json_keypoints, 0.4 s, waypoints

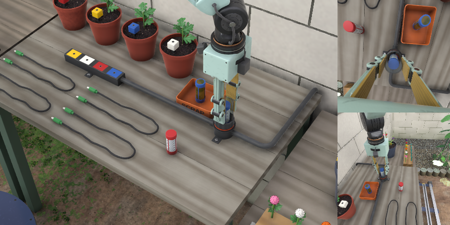R 726 562 98, 1 0 -100, 0 100 0, 50. Camera 1289 -446 1254, -43 56 -71, 82 58 -4
{"arm": {"points": [725.5, 562.3, 218.4, 726.2, 527.4, 98.4, 726.4, 597.2, 98.4]}}

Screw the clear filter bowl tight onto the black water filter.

{"arm": {"points": [724.3, 562.1, 217.8, 704.8, 538.8, 97.9, 742.8, 585.4, 97.8]}}
